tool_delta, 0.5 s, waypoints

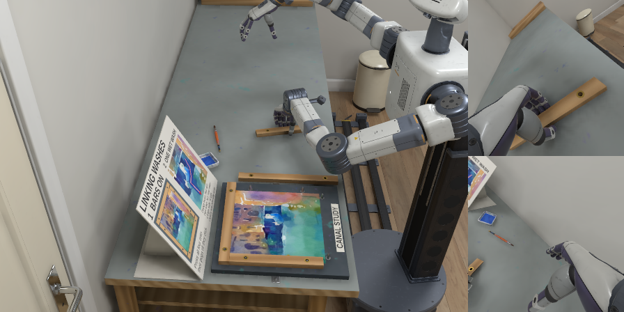R 87 794 1751, 0 100 0, -99 0 -10, 96, tips 15 -12 123, 21 106 124, 4 106 125, -13 107 122, -28 104 102. L 202 1097 1589, 0 100 0, 16 0 -99, 35, tips 15 -21 124, 21 -72 125, 4 -71 126, -13 -72 122, -27 -74 109. Base. Camera 1934, -1 61 79, 100 1 0

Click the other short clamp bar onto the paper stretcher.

R500500500t500500500 L500500500500500500478t500497500i500508500m500506500r500511500l500510500 B500499500
